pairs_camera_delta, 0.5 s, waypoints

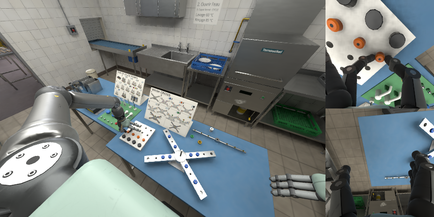R 452 292 347, 0 73 69, -86 -34 37, 126, tips 0 -75 145, 23 74 147, 0 74 147, -23 74 147. L -288 184 893, 7 72 69, -99 12 -2, 19, tips 0 19 145, 23 -103 129, 0 -17 147, -23 -101 131. Base. Head 30 43. Camera 786, 0 -73 -69

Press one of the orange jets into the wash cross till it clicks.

R: position x=+0 y=-1 z=+1 thumb thumb_x=+0 thumb_y=+0 thumb_z=+0 index index_x=+0 index_y=+0 index_z=+0 middle middle_x=+0 middle_y=+0 middle_z=+0 ring ring_x=+0 ring_y=+0 ring_z=+0 | L: position x=+2 y=-12 z=-11 rotation rx=+0.0 ry=+0.4 rz=-0.3 grip=-17 thumb thumb_x=+0 thumb_y=-8 thumb_z=-3 index index_x=+0 index_y=+10 index_z=+8 middle middle_x=+0 middle_y=+14 middle_z=-6 ring ring_x=+0 ring_y=+10 ring_z=+8 | base forward=+0 left=+0 turn_left=+0.0
